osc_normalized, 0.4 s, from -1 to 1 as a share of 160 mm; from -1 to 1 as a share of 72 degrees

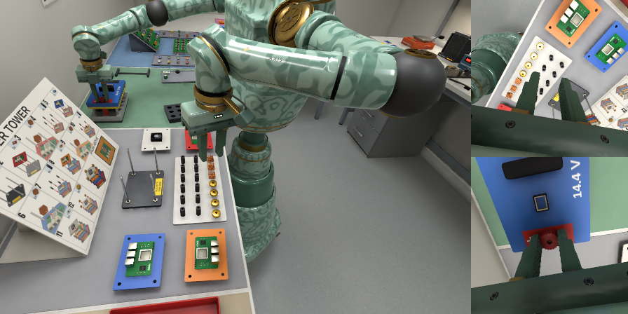R 569 -193 966, -1 -1 -100, -99 10 1, 23. L 292 391 1125, 0 -1 -100, 98 19 0, 28. Base. Camera 407 806 1488, -29 -70 -65, -95 31 9

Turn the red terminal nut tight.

[0.000, 0.000, 0.000, 0.000, 0.000, 0.000, 0.31, 0.000, 0.000, 0.000, 0.000, 0.000, 0.000, 0.50, 0.000, 0.000, 0.000]
